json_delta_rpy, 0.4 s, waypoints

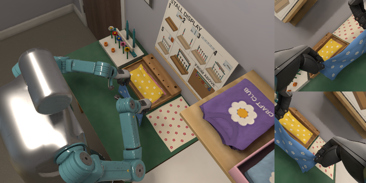R 466 -52 140, 1 0 -100, 100 0 1, 0, tips 17 37 124, 21 49 125, 5 45 125. L 465 143 140, -1 0 -100, -100 0 1, 0, tips 15 -45 122, 23 -55 125, 5 -53 124. Base. Camera 96 -558 1399, 28 43 -86, 85 -53 2

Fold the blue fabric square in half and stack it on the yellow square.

{"right": {"position": {"x": 13.1, "y": 42.9, "z": -1.1}, "rotation": {"roll": 0.1, "pitch": -0.1, "yaw": 0.0}, "thumb": {"thumb_x": 3.0, "thumb_y": 33.2, "thumb_z": -16.5}, "index": {"index_x": -3.0, "index_y": -21.7, "index_z": -11.7}, "middle": {"middle_x": 0.5, "middle_y": -9.8, "middle_z": -6.9}}, "left": {"position": {"x": 12.4, "y": 43.5, "z": -1.7}, "rotation": {"roll": 0.0, "pitch": 0.0, "yaw": 0.1}, "thumb": {"thumb_x": 4.9, "thumb_y": -27.8, "thumb_z": -15.3}, "index": {"index_x": -3.6, "index_y": 22.8, "index_z": -11.4}, "middle": {"middle_x": -0.2, "middle_y": 8.9, "middle_z": -4.7}}, "base": {"forward": 0.0, "left": -0.1, "turn_left": 0.0}}
